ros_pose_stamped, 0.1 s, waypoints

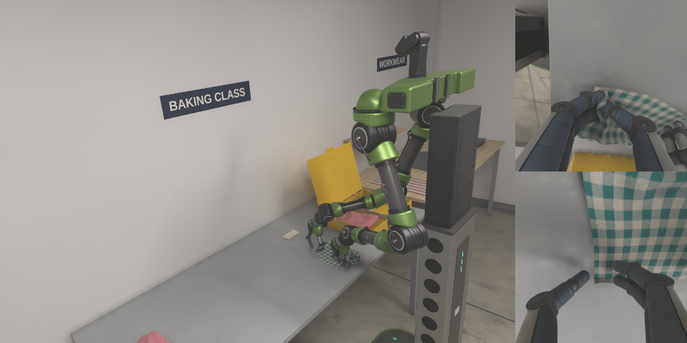R 492 101 30, 0 8 -100, -100 5 0, 32, tips 0 -25 145, 12 24 146, -12 24 147. L 300 130 34, 11 -28 -95, 97 25 4, 0, tips 0 5 145, 12 -3 147, -12 -3 147. Base. Camera -569 1332 1040, 73 -61 -32, -66 -74 -10
right_pose: {position: {x: 0.4923, y: 0.1009, z: 0.0295}, orientation: {x: -0.688, y: 0.724, z: 0.029, w: 0.028}}
right_gripper: {position: 0.0321}
right_thumb: {thumb_x: 0.0000, thumb_y: -0.0250, thumb_z: 0.1451}
right_index: {index_x: 0.0115, index_y: 0.0243, index_z: 0.1465}
right_middle: {middle_x: -0.0115, middle_y: 0.0242, middle_z: 0.1465}
left_pose: {position: {x: 0.3002, y: 0.1302, z: 0.0342}, orientation: {x: 0.605, y: 0.781, z: -0.077, w: 0.131}}
left_gripper: {position: 0.0000}
left_thumb: {thumb_x: 0.0000, thumb_y: 0.0047, thumb_z: 0.1449}
left_index: {index_x: 0.0115, index_y: -0.0030, index_z: 0.1467}
left_middle: {middle_x: -0.0115, middle_y: -0.0032, middle_z: 0.1473}
base: {forward: 0.0000, left: 0.0000, turn_left: 0.000}

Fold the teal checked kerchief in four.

right_pose: {position: {x: 0.4913, y: 0.1096, z: 0.0206}, orientation: {x: -0.688, y: 0.725, z: 0.019, w: 0.020}}
right_thumb: {thumb_x: 0.0000, thumb_y: -0.0249, thumb_z: 0.1451}
right_index: {index_x: 0.0115, index_y: 0.0242, index_z: 0.1465}
right_middle: {middle_x: -0.0115, middle_y: 0.0246, middle_z: 0.1466}
left_pose: {position: {x: 0.3003, y: 0.1303, z: 0.0340}, orientation: {x: 0.605, y: 0.781, z: -0.077, w: 0.131}}
left_gripper: {position: 0.0006}
left_thumb: {thumb_x: 0.0000, thumb_y: -0.0184, thumb_z: 0.1310}
left_index: {index_x: 0.0115, index_y: 0.0166, index_z: 0.1362}
left_middle: {middle_x: -0.0115, middle_y: 0.0170, middle_z: 0.1361}
base: {forward: 0.0000, left: 0.0006, turn_left: 0.000}
